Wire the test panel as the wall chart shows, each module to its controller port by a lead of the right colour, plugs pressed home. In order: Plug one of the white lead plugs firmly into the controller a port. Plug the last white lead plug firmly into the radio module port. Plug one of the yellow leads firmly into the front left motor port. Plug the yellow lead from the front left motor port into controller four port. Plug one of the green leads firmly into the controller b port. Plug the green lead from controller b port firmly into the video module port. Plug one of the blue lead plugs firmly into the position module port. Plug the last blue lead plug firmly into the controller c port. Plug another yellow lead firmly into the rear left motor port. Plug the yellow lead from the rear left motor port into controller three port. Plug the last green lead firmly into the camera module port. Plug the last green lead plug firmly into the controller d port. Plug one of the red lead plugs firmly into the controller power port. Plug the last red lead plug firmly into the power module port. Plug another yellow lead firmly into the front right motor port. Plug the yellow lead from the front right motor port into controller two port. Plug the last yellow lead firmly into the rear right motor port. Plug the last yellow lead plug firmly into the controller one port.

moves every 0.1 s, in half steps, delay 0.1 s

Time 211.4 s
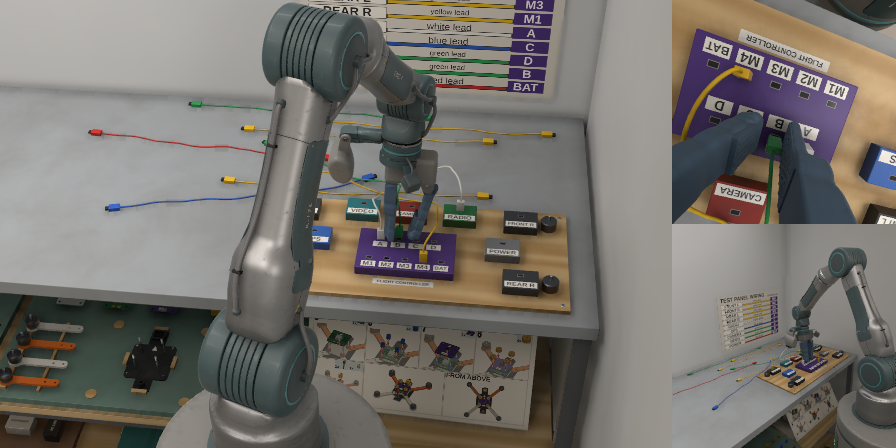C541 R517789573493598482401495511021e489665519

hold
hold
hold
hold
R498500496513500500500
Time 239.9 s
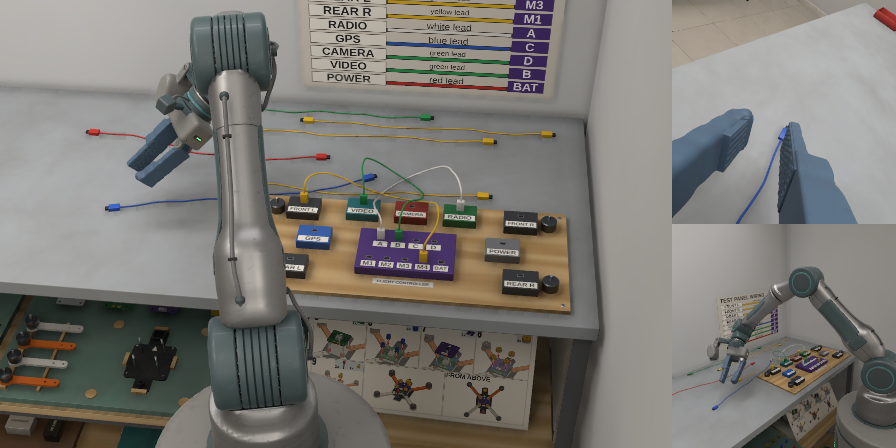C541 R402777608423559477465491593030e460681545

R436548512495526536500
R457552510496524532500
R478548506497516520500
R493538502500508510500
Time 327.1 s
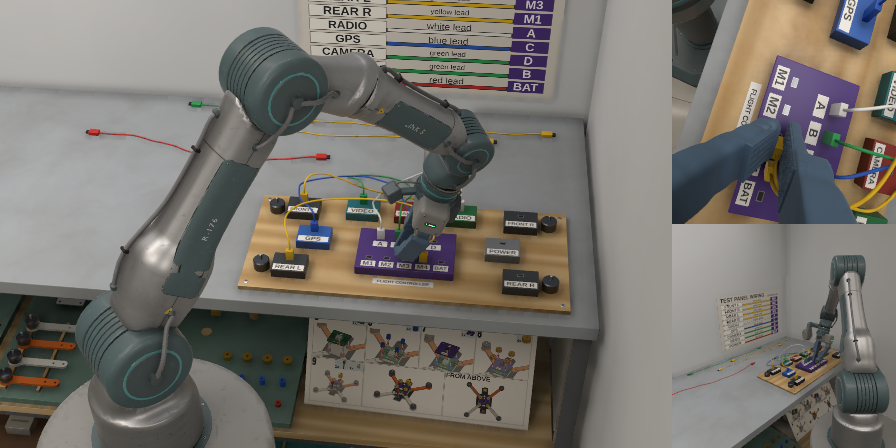C541 R520789563469595511512493599006e475672515

R487504498488504426500
R490504497491502438500
R491504498497500468500
R494506498499500494500
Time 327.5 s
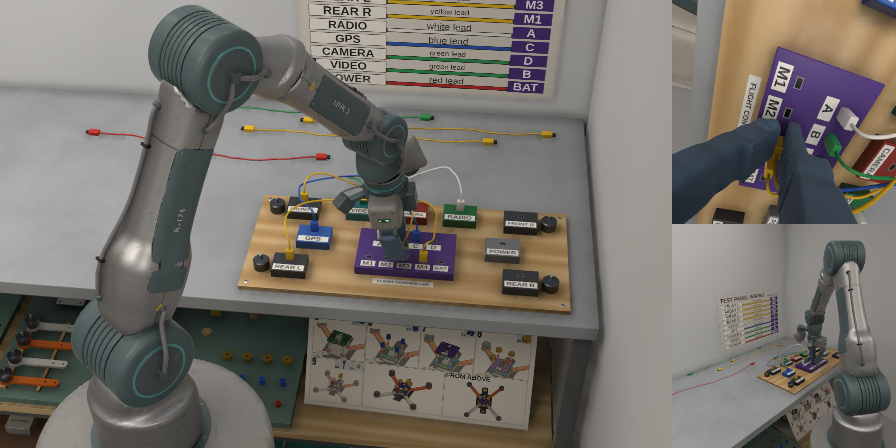C541 R518790563519598504511494599006e456663512

R497516498500500507500
R495526496500500507500
R495534496500500507500
R494542495
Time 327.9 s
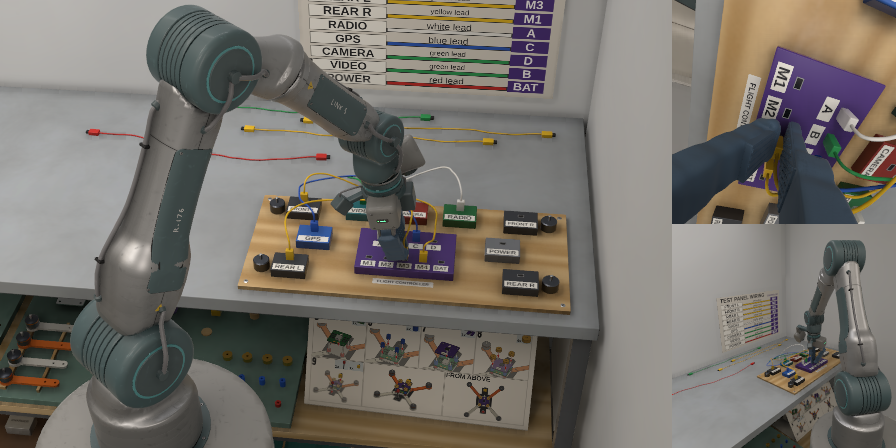C541 R518790563517598505511493599006e456663513

hold
hold
R494544495
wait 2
R495518496499500504500
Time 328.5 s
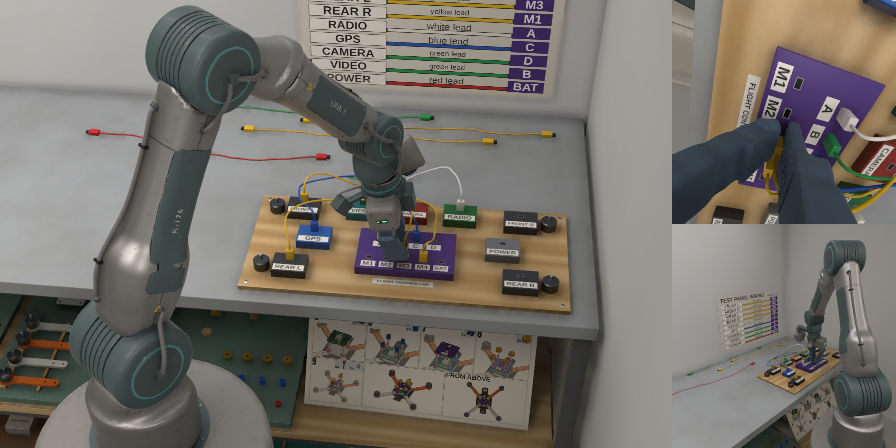C541 R518790563518598505511493599006e456663513

R497498498502500501500
R498482496
R498478496
R500472493502500511500
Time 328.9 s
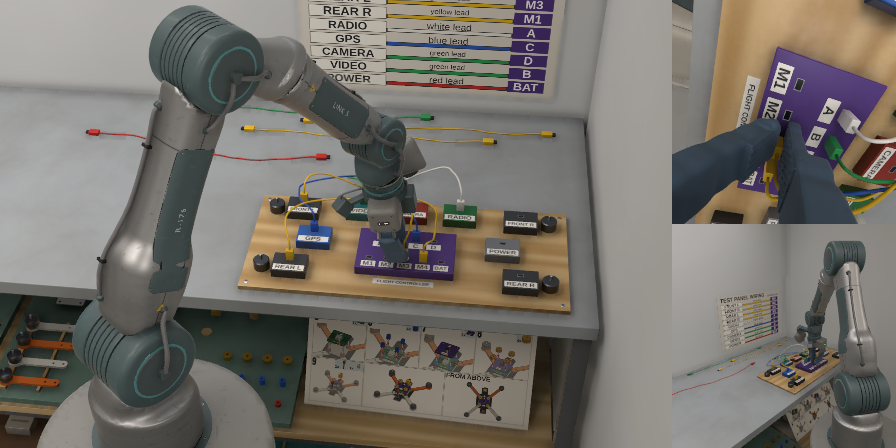C541 R518791563516599505511493599006e456663512

R502472491502500524500
R502486494502500521500
hold
hold
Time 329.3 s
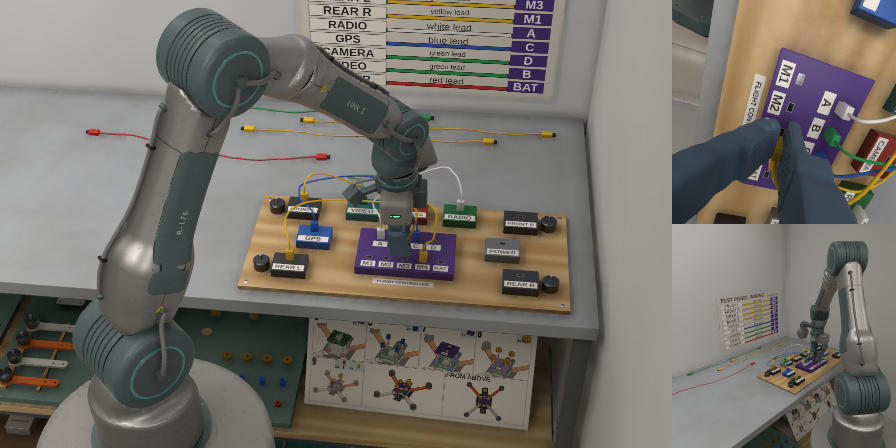C541 R519787562504600506512493599006e458663511

hold
hold
R499502504499500502500
R498506509
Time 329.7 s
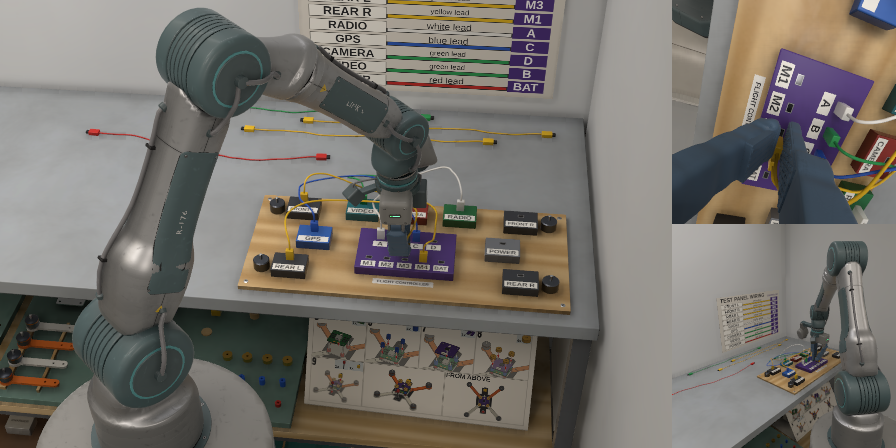C541 R519787562504600506512493599006e458663511

R500508507
R499506502
R498504499502500501500
R497504498
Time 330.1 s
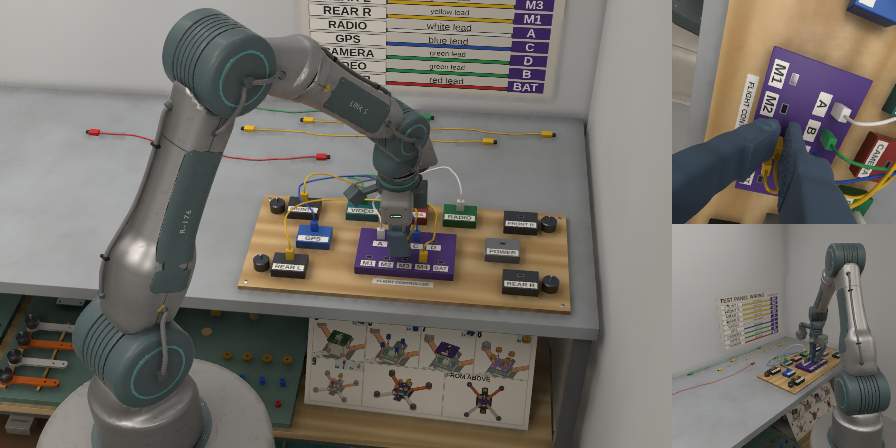C541 R519789564503600506512494599006e460664513

hold
hold
hold
R500494497
R500492497
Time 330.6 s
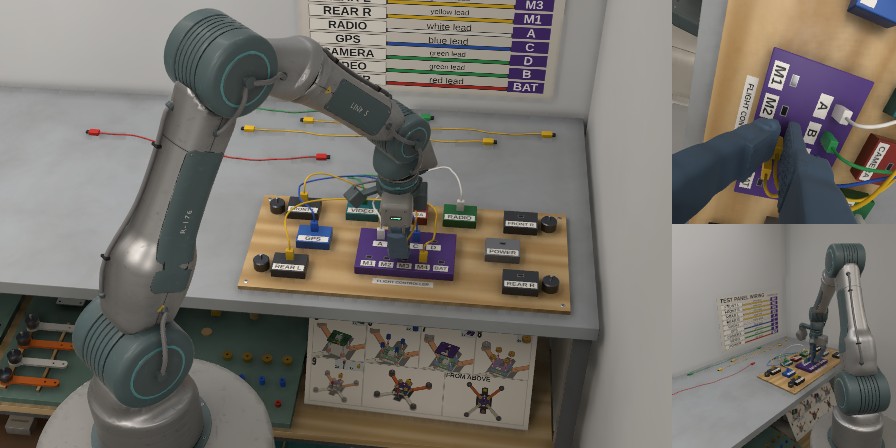C541 R519789564503600506512494599006e460664513

hold
R498498499
R498502499
R500504497
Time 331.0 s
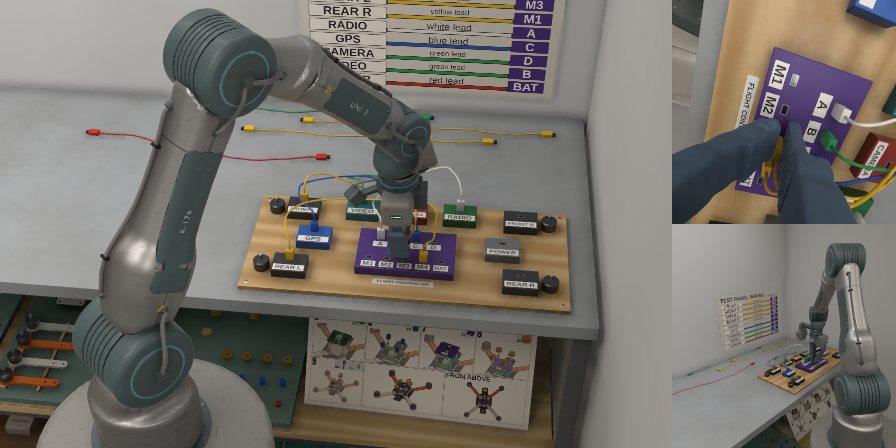C541 R519789564503600506512494599006e460664513

hold
R499498494
R498498493
R498498493
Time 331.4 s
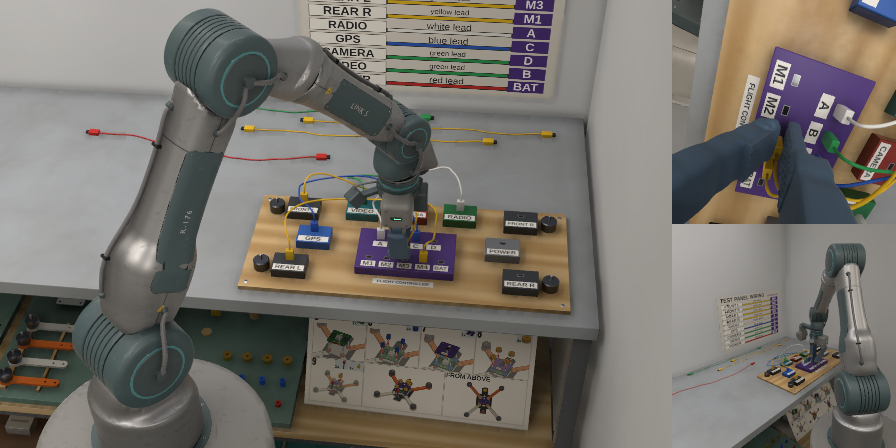C541 R519789563503600506512494599006e460664513

hold
R498498493
hold
R498500493
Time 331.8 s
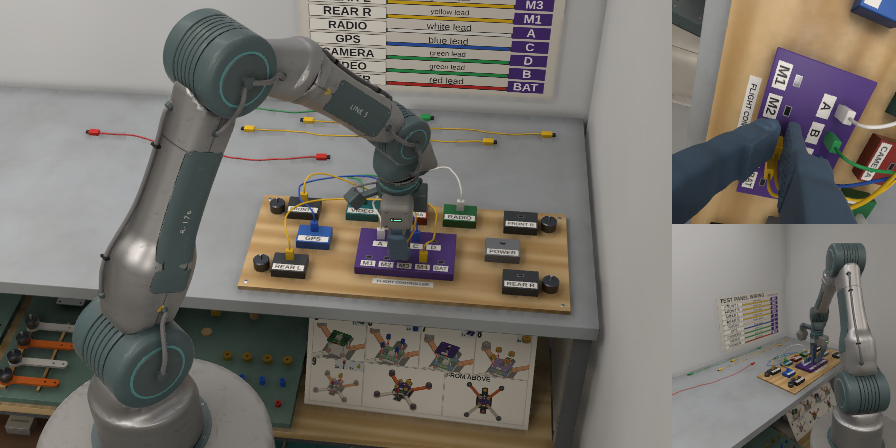C541 R519789563503600507512493599006e460664512

R499500494497500500500
R501500496
R502502497
R502504497
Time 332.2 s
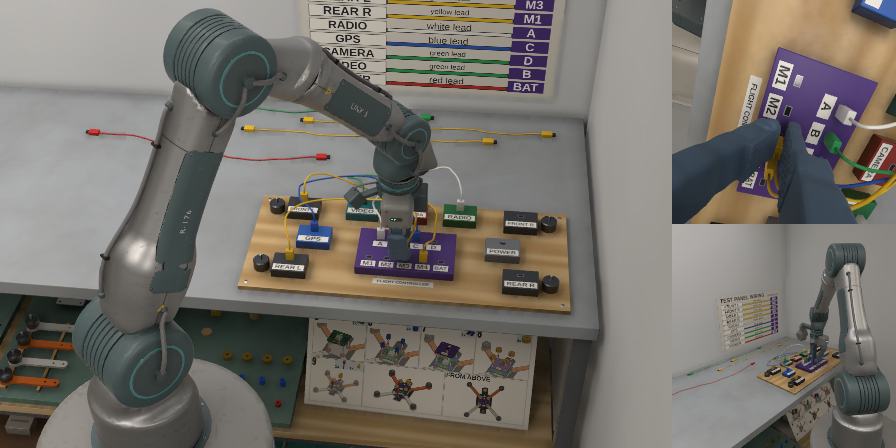C541 R519789563503600506512494599006e460664512

hold
R502506497
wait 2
R500504497497500490500
R497502498496500482500
R497502498496500479500
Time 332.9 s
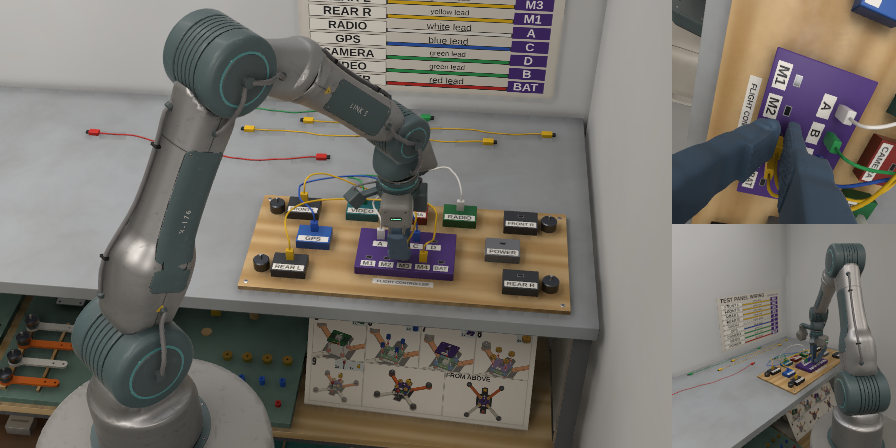C541 R519789563505600505512495599006e460664513

R497502498498500483500
R497504498
R497506498500500503500
R498516496
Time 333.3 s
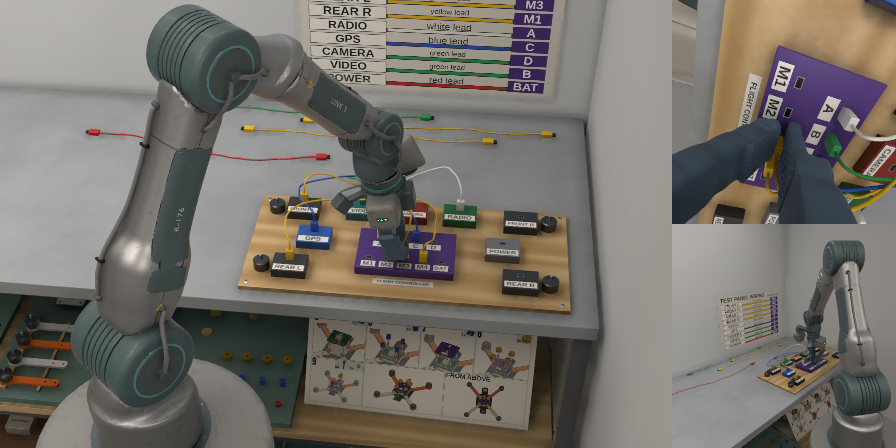C541 R518790563518598503511495599006e456663513

R498526496501500506500
R498534496500500507500
R498542496
hold
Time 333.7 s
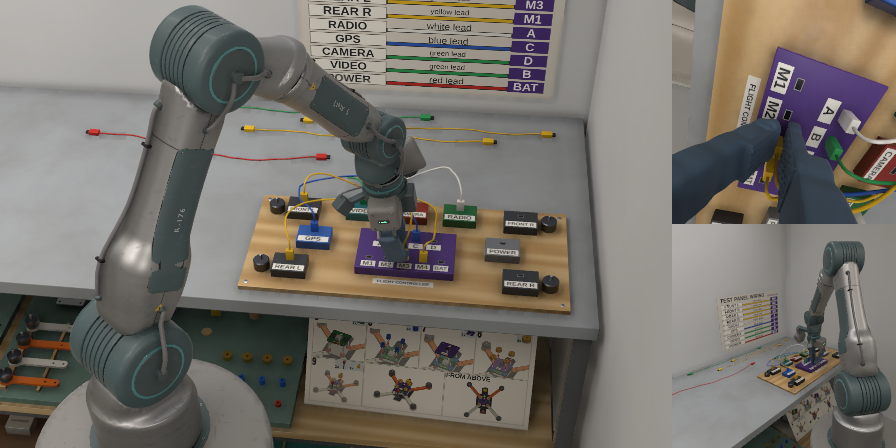C541 R519791563516599504511495599006e457663514

R496532495
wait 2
R498516496499500502500
R500502497500500500510
R500498497
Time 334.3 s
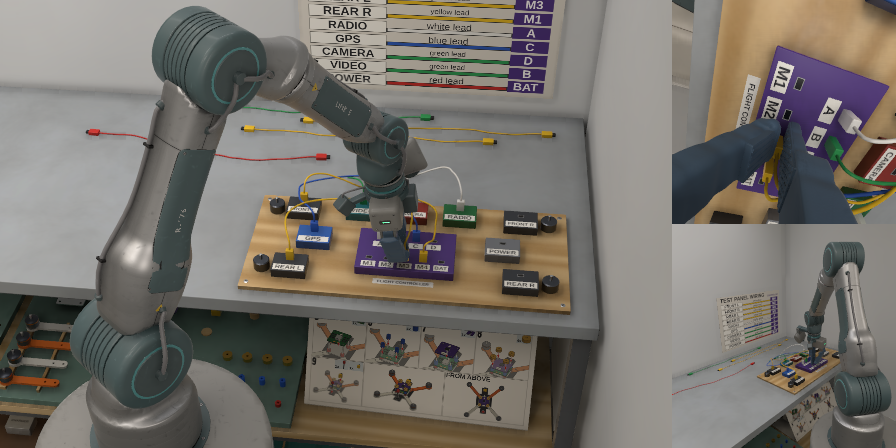C541 R519791563515599504511495599006e457663514

hold
hold
hold
R498496499
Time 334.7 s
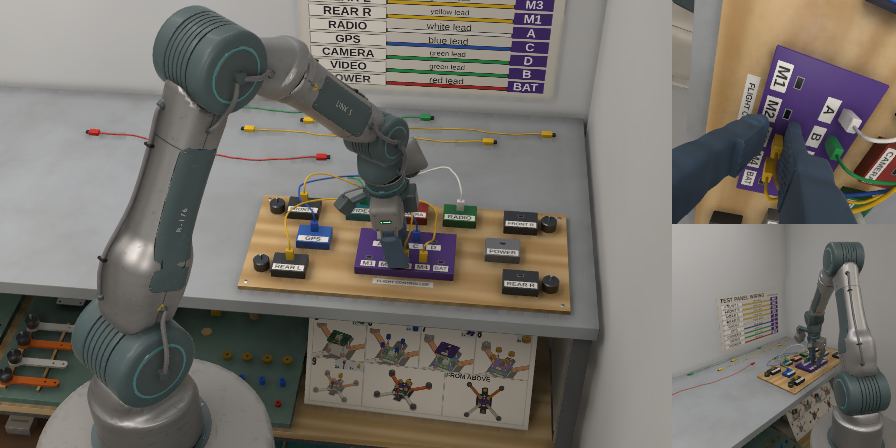C541 R519791563515599504511495599016e457663513

R498490499
R498470499
R498452499500498500500
R499442502500484500500
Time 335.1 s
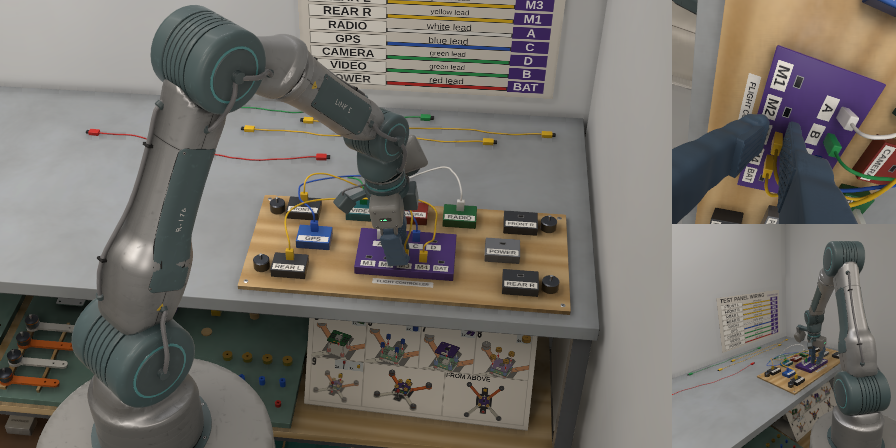C541 R519789563515599503511495599016e456663512

R500442507500470500500
R502452514500456500500
R503466520500448500500
R503474525500446500500
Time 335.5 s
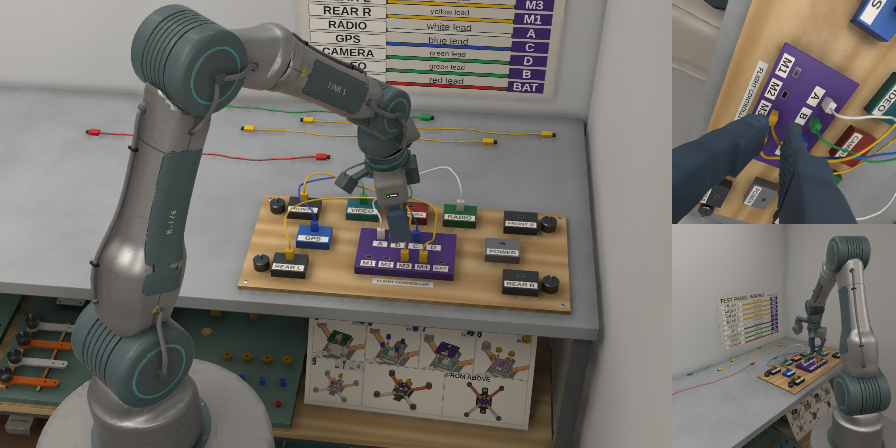C541 R519778565514599506491495599016e452660508

R502478527500446500503
R503480530500446500500
R503484532500444500504
R503486535499444502500
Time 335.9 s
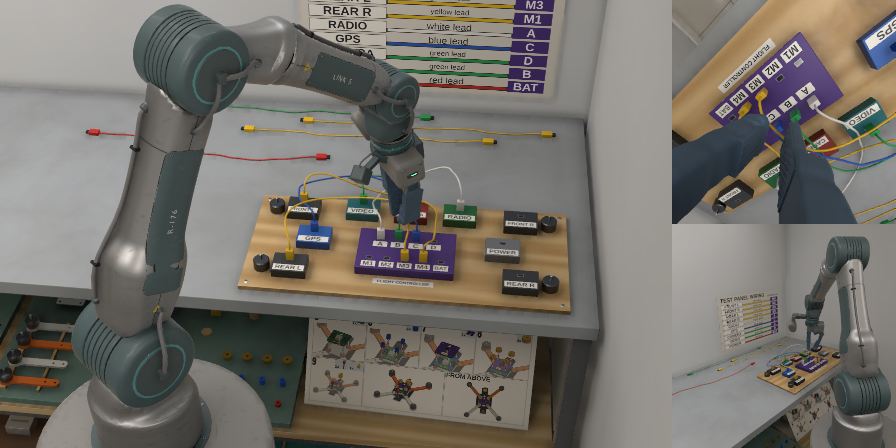C541 R520773571510599511452495588016e453660509

R503488535496446505500
R503488535495446506500
R503490535492446507504
R503490535491446506500
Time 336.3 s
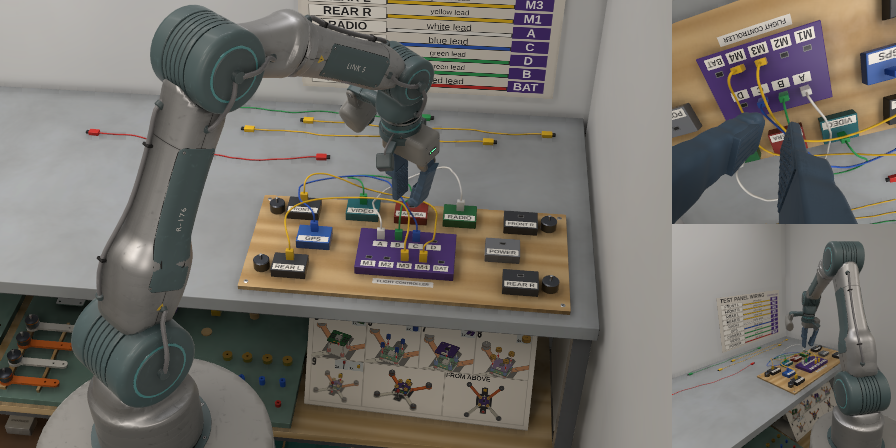C541 R521771579502599511421495561020e457663514

R503492535488446506500
R505494536489446504500
R507494538488446503503
R505494536486446502500
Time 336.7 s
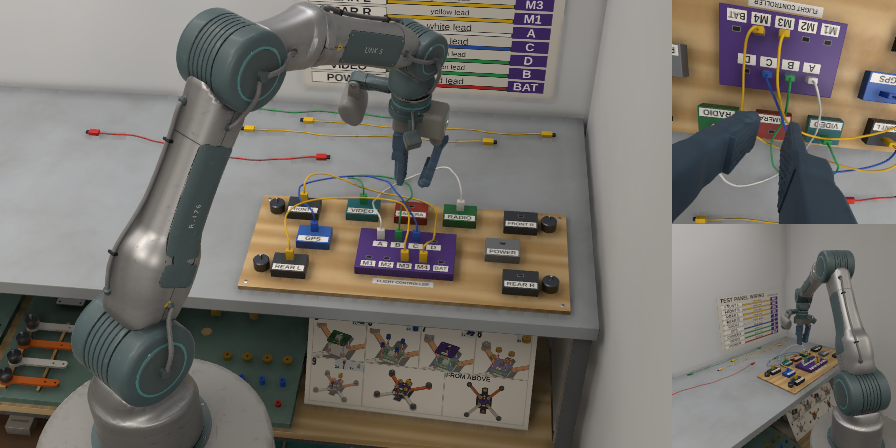C541 R522770587495600503403495525024e463669523

R507496538486446502500
R507496538486446499500
R508496539485448496504
R507496540485448496500
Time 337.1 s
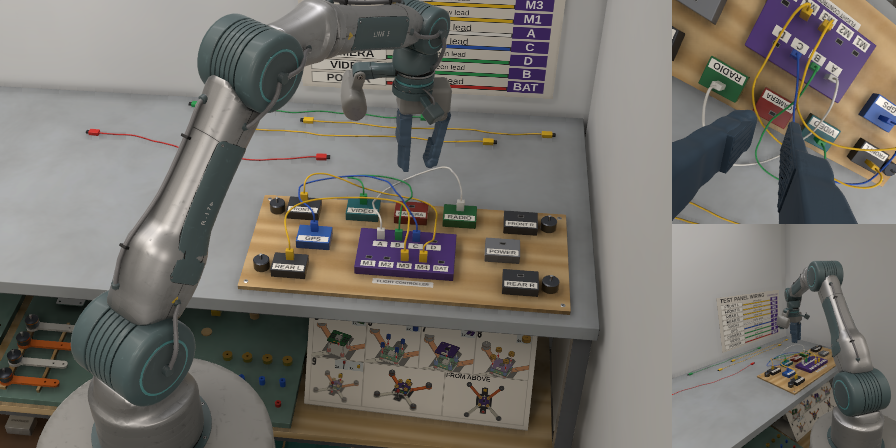C541 R524769596495599490401494485027e467677533

R509498542485446494500
R510500543486446492500
R510500543484448491500
R513500542486448489500
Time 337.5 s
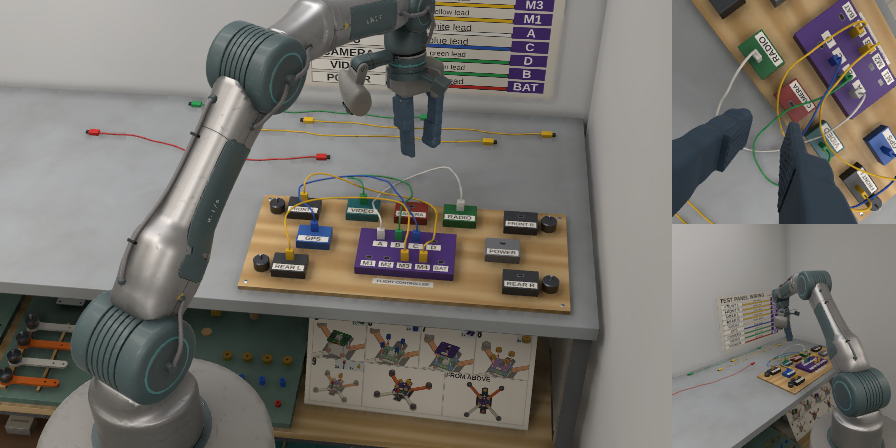C541 R526769606506598479415493448031e468686544

R513500545487448488504
R512500547489448484500
R513500550489448482505
R513500550489448482500
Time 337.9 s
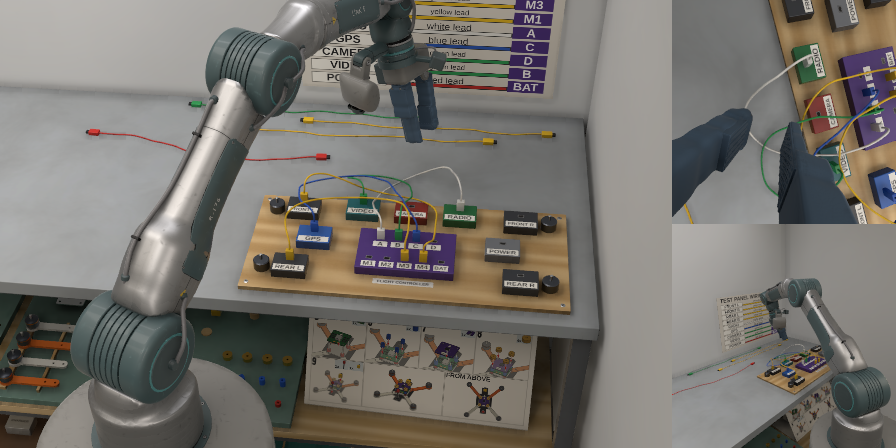C541 R529770616523594474441493420031e465692552

R513502552492448481500
R515504554493448480500
R513504555494450478500
R513506555498450476500
